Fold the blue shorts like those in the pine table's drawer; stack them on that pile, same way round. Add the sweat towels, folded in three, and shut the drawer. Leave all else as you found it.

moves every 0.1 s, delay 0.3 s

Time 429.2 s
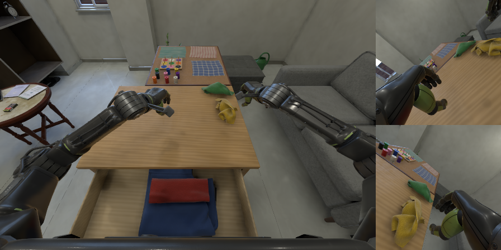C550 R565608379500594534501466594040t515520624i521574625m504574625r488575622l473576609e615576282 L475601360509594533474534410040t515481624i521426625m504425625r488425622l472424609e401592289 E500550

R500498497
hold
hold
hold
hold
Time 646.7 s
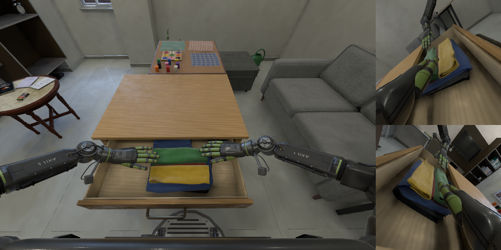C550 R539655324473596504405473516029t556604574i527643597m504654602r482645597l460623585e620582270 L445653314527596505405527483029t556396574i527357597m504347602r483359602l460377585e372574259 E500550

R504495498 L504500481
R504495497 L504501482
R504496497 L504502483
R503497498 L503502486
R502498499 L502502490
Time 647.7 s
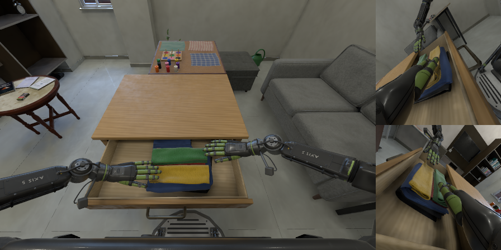C550 R542652322473596504405472516029t556604574i527643597m504654602r482645598l460623585e622580268 L448655300527596505405527483029t556396574i527357597m504347602r483358602l460377585e369571252 E500550

L500500500
L501501503
L502503505501500499500
L502505506
L501507504501499499500
L501508500
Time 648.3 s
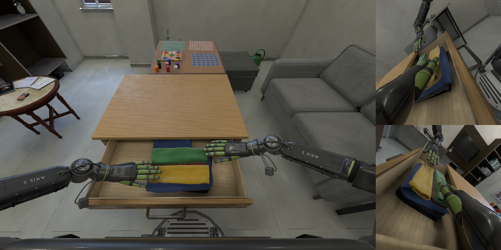C550 R542652322473596504405472516029t556604574i527643597m504654602r482645598l460623585e622580268 L448655301528596505405528483029t556396574i527357597m504347602r483358602l460377585e370572253 E500550

L500509496
L500510494
L500509494
L500507495
L500506495
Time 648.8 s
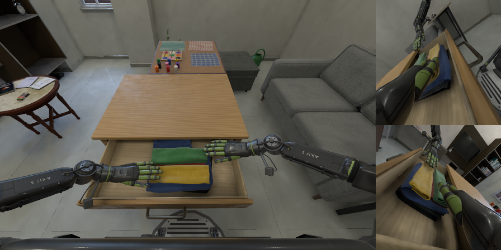C550 R542652322473596504405472516029t556604574i527643597m504654602r482645598l460623585e622580268 L448660301528596506406529482029t556396574i527357597m504347602r483358602l460377585e371576253 E500550

L500504496
L500502497
hold
hold
L500500500
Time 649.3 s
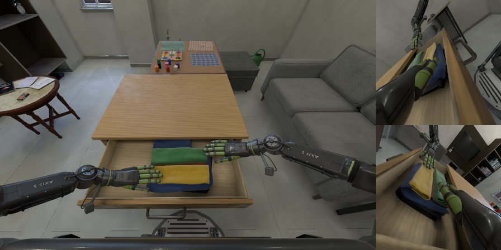C550 R542652322473596504405472516029t556604574i527643597m504654602r482645598l460623585e622580268 L448663299528596506406529482029t556396574i527357597m504347602r483358602l460377585e371577253 E500550

L500502500
L500504499
L500504499
L500504500
L500504500
L501504500
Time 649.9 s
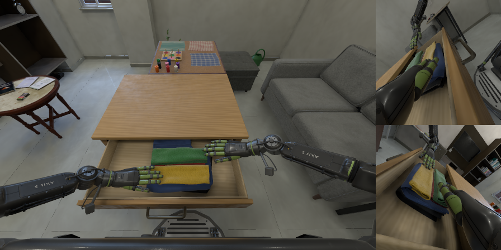C550 R542652322473596504405472516029t556604574i527643597m504654602r482645598l460623585e622580268 L448665299528596506406529482029t556396574i527357597m504347602r483358602l460377585e372578253 E500550

L500503499
L500503499r499497495
L500503500r500500499
L500503500r499496494
L500502499i499501501r499496493
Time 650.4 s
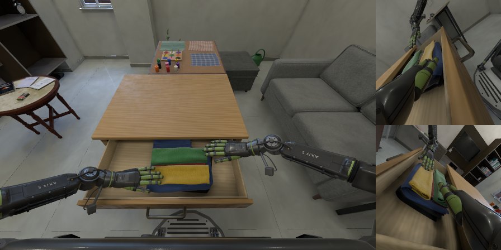C550 R542652322473596504405472516029t556604574i527643597m504654602r482645598l460623585e622580268 L448667299529596506406529482030t556396574i527356596m504347602r483358601l460377585e372580253 E500550

L500502499r499499496
L500501500r500499495
Lr500498493
Lr500498496
hold
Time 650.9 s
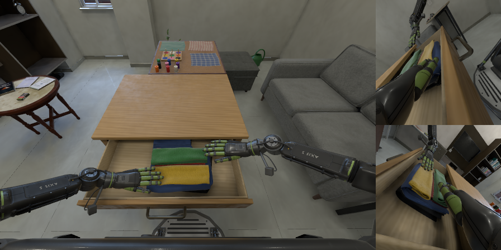C550 R542652322473596504405472516029t556604574i527643597m504654602r482645598l460623585e622580268 L448668299529596506406530483030t556396574i527357596m504346601r482355598l460377585e373581253 E500550

Lm500501501r500501504
R500496500e500496500 L500497500e500496502
R501489500e500489500 L500489500r500502504e500489502
R501480500e500482500 L500481500m500501501e500481501
R500475499e501477500 L500475499e499477500
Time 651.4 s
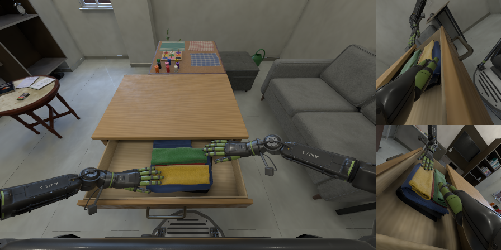C550 R542652322473596504405472516029t556604574i527643597m504654602r482645598l460623585e622579268 L448668299529596506406529483030t556396574i527357596m505346601r482354594l460377585e373580253 E500550

R500473499e501477500 L500473499e499476500
R500476499e500479500 L500477499e500478500
R500479499e500479500 L500479500e501479501
R500482500e499480501 L500481500e501482501
R500488500e498486501 L500488499i500499500e502488501
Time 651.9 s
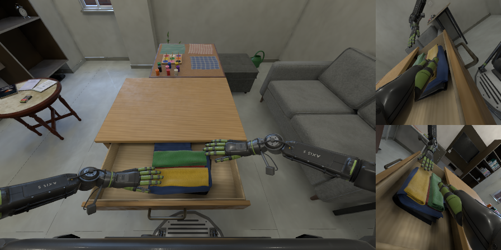C550 R542650322473596504405473516029t556604574i527643597m504654602r482645598l460623585e622578268 L448666299528596506406529482029t556396574i526357597m505347602r482355597l460377585e372578253 E500550

hold
hold
Li501499499
hold
hold
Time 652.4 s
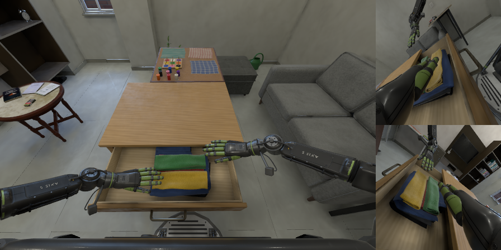C550 R542653322473596504405472516029t556604574i527643597m504654602r482645598l460623585e622580268 L448669299528596506406529482030t556396574i526356597m505347602r482355597l460377585e373580253 E500550

L503491496499498499500
L505482492499494498500i500500499
L508475487498490498500
L511472483498488497500
L512475483499486496500i500499498
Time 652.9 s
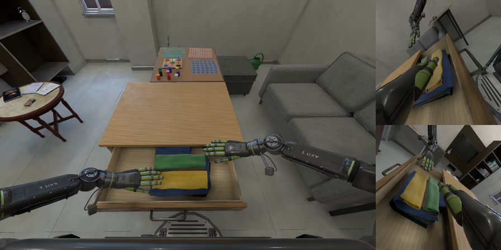C550 R542652322473596504405473516029t556604574i527643597m504654602r482645598l460623585e622580268 L449666298529595506407530480030t556396574i527355596m505347602r482355597l460377585e371578252 E500550

L512481484500486495500i500499498
L511486486501488496500i500498497
L511490488501491497500i500498497
L510491489500492497500
L510492489500491497500
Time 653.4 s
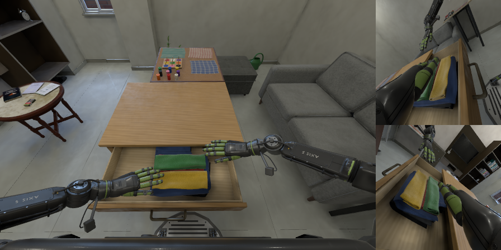C550 R542652322473596504405472516029t556604574i527643597m504654602r482645598l460623585e622580268 L455654290534593511416535458028t556396574i527359600m505347602r482355597l460377585e368572242 E500550

L510494488500490497500
L509496489500491497500
L507498492500493498500
L504499496
hold
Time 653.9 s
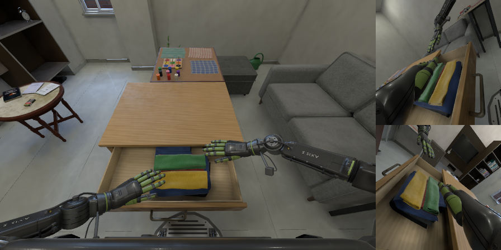C550 R542652322473596504405472516029t556604574i527643597m504654602r482645598l460623585e622580268 L460650285536592517427539444028t556396574i527359600m505347602r482355597l460377585e370577228 E500550

hold
Li500501500
Lt514512507i499507506m500503503r500501501
Lt522539525i497517515m500516513r501507508l501502503
Lt508568541i496525517m499527518r503515514l504506507
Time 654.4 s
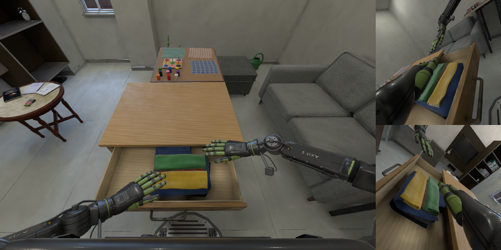C550 R542652322473596504405472516029t556604574i527643597m504654602r482645598l460623585e622580268 L461650283536591519430540441028t556396574i526359600m505347602r482355597l460377585e371579225 E500550

Lt470587543i496524514m499536517r504530520l508512512
Lt441579524m500526510r503521513l509513512
Lt450547507m500517504r502518508
Lt473523497i500502501m500508501r501511504
Lt491508498l502504503
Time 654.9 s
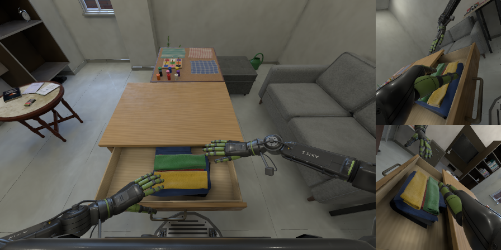C550 R542652322473596504405472516029t556604574i527643597m504654602r482645598l460623585e622580268 L461650283536591519430540441085t544489626i521392623m504386624r486383618l468388596e371579225 E500550

Lt496504499l502503502
L501499498501498499500t498485501i500511501m500511500r500511500l502510506
L503499495501496499500i500512501m500512500r500512500l501510505
L506500491500494498500t500486500i500513500m500512500r500512500
L509500489501492497500t500489500i500512500m500512500r500512500l500511504
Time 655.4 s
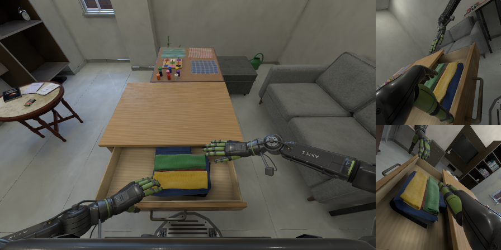C550 R542652322473596504405472516029t556604574i527643597m504654602r482645598l460623585e622580268 L461650283536591519430540441096t515511623i521395624m504394625r487394622l472395602e372579223 E500550

L510499487502490496500t500487500i500512500m500512500r500512500l500513502
L510500486502490496500t500487500i500512500m500512500r500512500l499512501
L510501487502490496500t500489500i500512500m500512500r500512500
L509501488502490496500t500493500i500510500m500512500r500512500l500507499
L509501488502490496500t500495499i500504499m500502499r500506500l500504499
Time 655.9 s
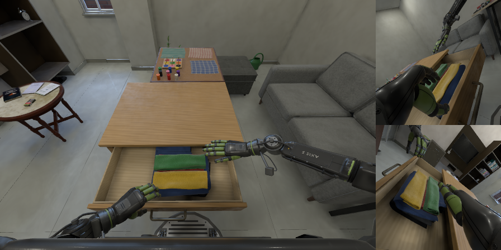C550 R542652322473596504405472516029t556604574i527643597m504654602r482645598l460623585e622580268 L465650278538589527442545432055t515487624i521417625m504415625r487415621l473417610e381586204 E500550

L509501487502490496500t500499500i500503500m500503500r500503500l500501500
L509502488502489497500t501494499i500504500m500503500r500501500l500501500
L509502488502490497500t502482496i500511498m500507499l500502500
L509503488503490496500t500499500i500501500m500501500
L509504487504490495500t499507502i500496501m500500501e547494474
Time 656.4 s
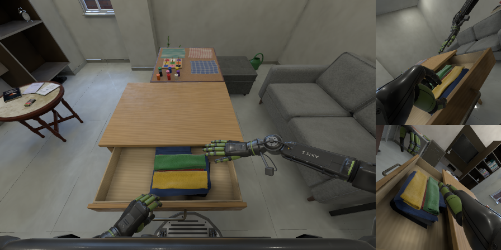C550 R542652322473596504405472516029t556604574i527643597m504654602r482645598l460623585e622580268 L469651272538585537459551425035t515477624i521429625m504426625r487428622l472424609e403589181 E500550

L509506487504490494500e531495484
L507508488504491495500e514499494
L505510489503491496500t500501500e511501497
L505512490503490496500e517502496
L506514492504490497500e522506497
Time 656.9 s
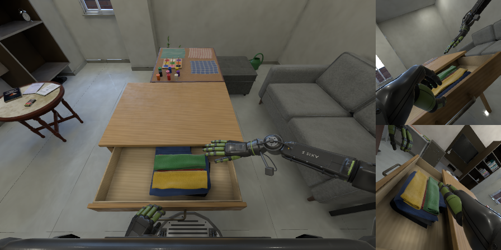C550 R542652322473596504405472516029t556604574i527643597m504654602r482645598l460623585e621580269 L474654265537579549478559422032t515477625i521430626m504429626r487428622l472427609e422587169 E500550

L507516495504491498500e520510501
L506518498503492499500e516513504
L504519500502494499500e512515506
L502520500502495500500e508516508
L501516500501496500500e505513507
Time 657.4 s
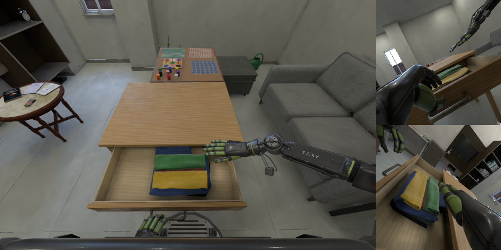C550 R542652323473596505405472516029t556604574i527643597m504654602r482645598l460623585e621580269 L477661261531573561495565424033t515477625i521429626m504429626r487428622l472427609e432591169 E500550

L500511501501497500500e503509506
L500505501
L500501500
hold
hold
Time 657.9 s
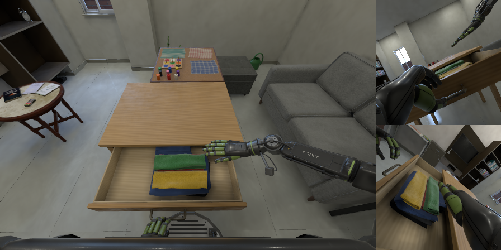C550 R542652322473596505405472516029t556604574i527643597m504654602r482645598l460623585e622580269 L478669261526571565501568426033t515477625i521429626m504429626r487428622l472427609e434597172 E500550

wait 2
L498500501
hold
L498500501
hold
L499500501
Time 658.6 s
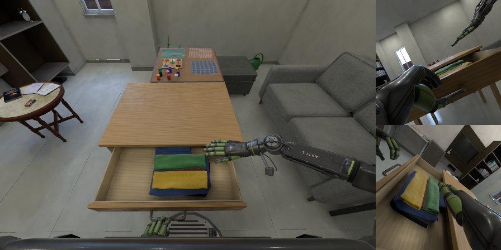C550 R542652322473596504405472516029t556604574i527643597m504654602r482645598l460623585e621580269 L478669261527571565501567426033t515477625i521429626m504429626r487428622l472427609e434597172 E500550

hold
L499501502
L498503503
L497504504e494505504
L497504504e492505505
L497504504
L497504504499501500500
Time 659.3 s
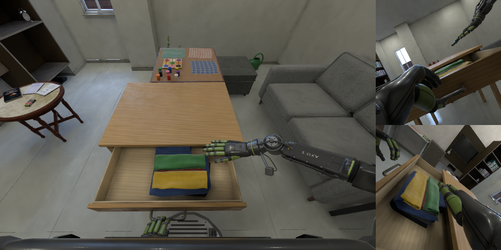C550 R542652322473596504405472516029t556604574i527643597m504654602r482645598l460623585e621580269 L478671262527571565501567426033t515477625i521429626m504429626r487428622l472427609e433598174 E500550

L498504504
L498503504
L498504504e497505504
L498504504e496505505
L499504504e497505505
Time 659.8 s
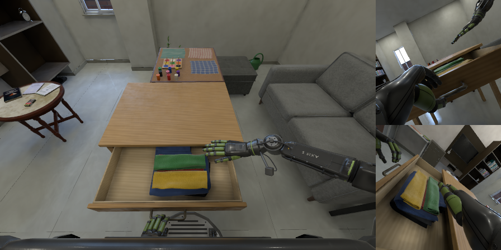C550 R542652322473596504405472516029t556604574i527643597m504654602r482645598l460623585e622580268 L477673264527571564501567426033t515477625i521429626m504429626r487428622l472427609e432600176 E500550

L499504504e498505504
L499504504e498505504
L499503504e498504504
L499503504e498504505
L499504504e499505505
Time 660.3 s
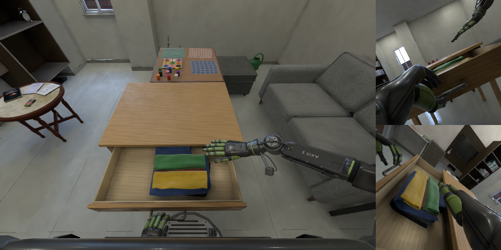C550 R542652322473596504405472516029t556604574i527643597m504654602r482645598l460623585e622580268 L476675266527571564501567426033t515477625i521429626m504429626r487428622l472427609e430603178 E500550

L500505504
L501504505
L501503505
L500504504
L501504503
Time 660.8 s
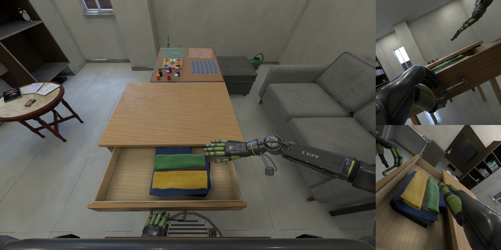C550 R542652322473596504405472516029t556604574i527643597m504654602r482645598l460623585e622580268 L477677268527571565501567426033t515477625i521429626m504429626r487428622l472427609e430605180 E500550

L501503504
L501503504e498505505
L501504504e496505506
L501504504m500498500e496505506
Le498503504
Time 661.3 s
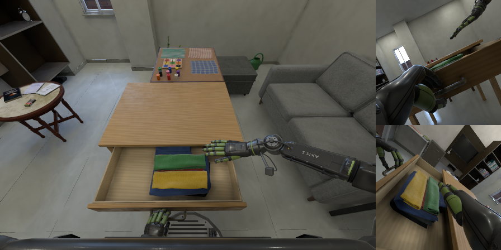C550 R542652322473596504405472516029t556604574i527643597m504654602r482645598l460623585e622580268 L477679270527571565501567426032t515477625i521429626m504431625r487428622l472427609e430608182 E500550

L500501503m500497500
L500500502
hold
Lm500497501
hold
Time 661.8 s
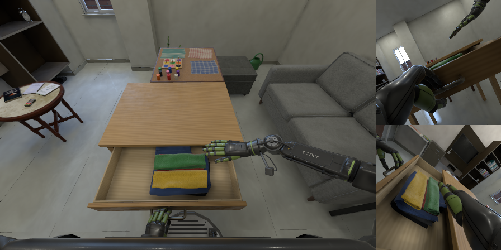C550 R542652322473596505405472516029t556604574i527643597m504654602r482645598l460623585e622580269 L478681271527571565501567426032t515477625i521429626m504431625r487428622l472427609e429609184 E500550

hold
R495501501 Lm500497501
R490502502
R484504503500500501500 Lm500496501
R479505504500500502500
R476507504500500502500
R476507504501500502500 Lm500496500
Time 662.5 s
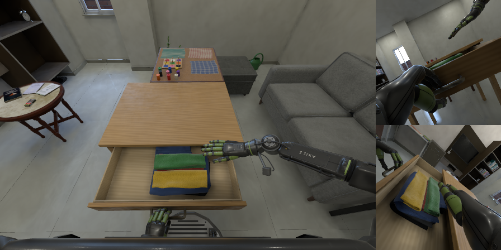C550 R538653323472596505405472516029t556604574i527643597m504654602r482645598l460623585e620581271 L478681270527571565501567426033t515477625i521429626m504430625r487428622l472427609e429609184 E500550

R476507504
R476508504500500501500
R477509504500500502500
R477509503
R478509503501500501500
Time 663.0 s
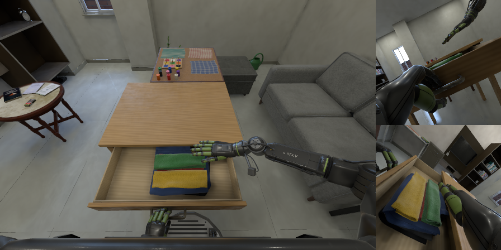C550 R525657325469595505406469516029t556604574i527643597m504654602r482645598l460623585e613587277 L478681270527571565501567426033t515477625i521429626m504429625r487428622l472427609e430609184 E500550

R478509503501500501500
R478510503500500501500
R477511503500500501500 Lm500496502
R476511503
R476511503500500501500
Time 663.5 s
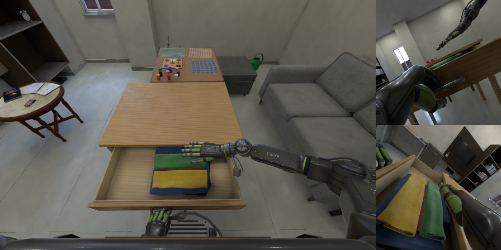C550 R513663326467594505407466516029t556604574i527643597m504654602r482645598l460623585e605593282 L478681270527571565501567426033t515477625i521429626m504429625r487428622l472427609e430609184 E500550

R477511504
R478513503 Lm500497500
R480514502501500501500 Lm500498500
R483515502
R487518502
